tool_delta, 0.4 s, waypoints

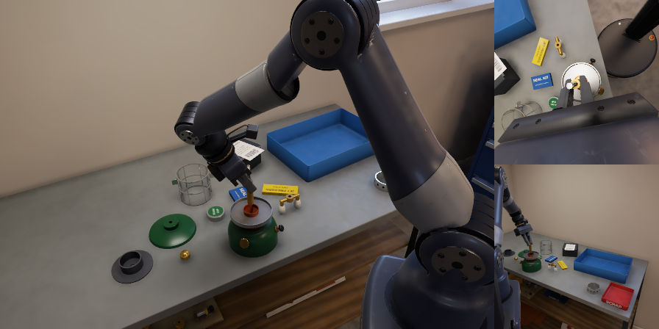R -26 524 670, 43 88 20, 43 0 -90, 15. Base. Camera 710, -3 57 82, 100 6 0

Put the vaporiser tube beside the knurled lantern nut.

R563502367500500500493 B500500500
